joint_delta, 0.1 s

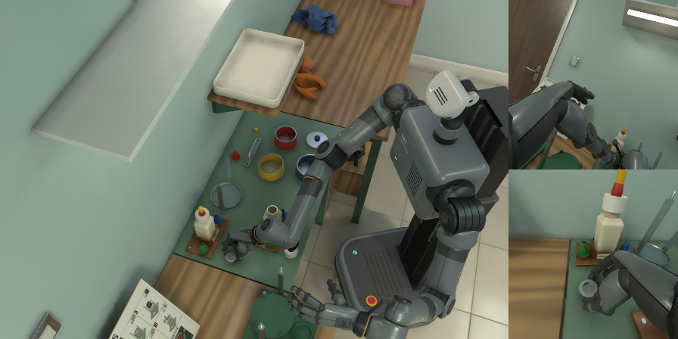R joints 54 3 -57 54 5 -76 129, 713 40 21, 36 30 -88, 54 -84 -6, 20, tips 17 21 124, 26 72 125, 6 44 74, -13 40 67. L joints 7 25 38 124 86 -72 30, 525 332 338, 32 -89 -31, -91 -20 -36, 96, tips 17 13 122, 29 -106 124, 6 -107 125, -18 -107 121. Torso joints 593. Base. Camera 733 793 1564, -9 -58 -81, -98 19 -3

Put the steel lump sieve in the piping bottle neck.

R500500500499500500500496t501506499i500495499m500500499r500500498 B500500500
